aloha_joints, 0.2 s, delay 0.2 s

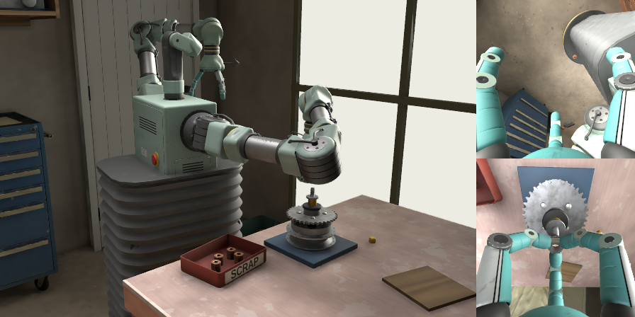R joints 78 79 -53 136 -127 140 -155, 294 -364 206, 0 0 -100, 94 -33 0, 14, tips 0 -15 132, 13 7 132, -13 7 132. L joints -8 136 45 120 -71 108 -73, 291 248 398, 0 0 -100, 0 -100 0, 142, tips 0 82 147, 71 -41 147, -71 -41 147. Torso joints 313. Base. Camera -576 -1396 636, 50 83 -26, 86 -51 0
[-0.145, 2.368, 0.780, 2.095, -1.235, 1.878, -1.267, 1.00, 0.000, 0.082, 0.147, 0.071, -0.041, 0.147, -0.071, -0.041, 0.147, 1.359, 1.387, -0.924, 2.382, -2.214, 2.438, -2.710, 0.10, 0.000, -0.015, 0.132, 0.013, 0.007, 0.132, -0.013, 0.007, 0.132, 0.313, 0.000, 0.000, 0.000]

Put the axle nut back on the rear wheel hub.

[-0.145, 2.367, 0.779, 2.095, -1.235, 1.878, -1.267, 1.00, 0.000, 0.082, 0.147, 0.071, -0.041, 0.147, -0.071, -0.041, 0.147, 1.287, 1.410, -0.928, 2.388, -2.195, 2.342, -2.673, 0.00, 0.000, -0.007, 0.126, 0.001, 0.001, 0.123, 0.000, 0.000, 0.123, 0.313, 0.000, 0.000, 0.000]
